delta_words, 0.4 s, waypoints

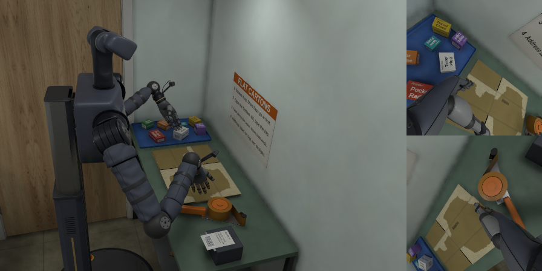R 54 986 1404, -14 34 93, 45 86 -25, 28, tips 55 104 74, 26 140 102, 4 154 102, -18 145 97, -39 121 88. L -75 976 1810, 36 44 -82, -45 -69 -57, 96, tips 15 12 123, 21 -106 124, 4 -106 125, -13 -107 122, -28 -104 102. Base. Camera 1153, 4 50 87, 100 -8 0

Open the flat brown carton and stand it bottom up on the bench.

R right 6 down 17 away 2 tipaway 0 open 1t500501500i500503496m500499500r500500500l500502497 L left 3 down 3 away 3 tipnear 15 ccw 7 tipleft 3 B500500500
